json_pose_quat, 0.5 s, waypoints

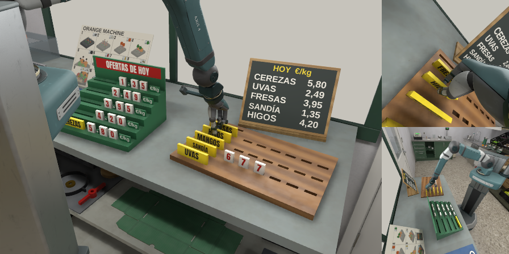R 451 -427 48, -21 2 -98, 78 -60 -17, 0, tips 15 36 125, 16 58 126, 6 43 75. Base. Camera -441 -326 567, 87 -1 -49, 0 -100 2
{"arm": {"position": [0.451, -0.427, 0.048], "rotation": [0.054, -0.889, -0.446, 0.088], "gripper": 0.000, "thumb": [0.015, 0.036, 0.125], "index": [0.016, 0.058, 0.126], "middle": [0.006, 0.043, 0.075]}, "base": [0.000, 0.000, 0.000]}

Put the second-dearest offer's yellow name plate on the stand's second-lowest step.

{"arm": {"position": [0.455, -0.422, 0.056], "rotation": [0.054, -0.887, -0.450, 0.089], "thumb": [0.016, 0.042, 0.123], "index": [0.017, 0.052, 0.123], "middle": [0.006, 0.043, 0.070]}}
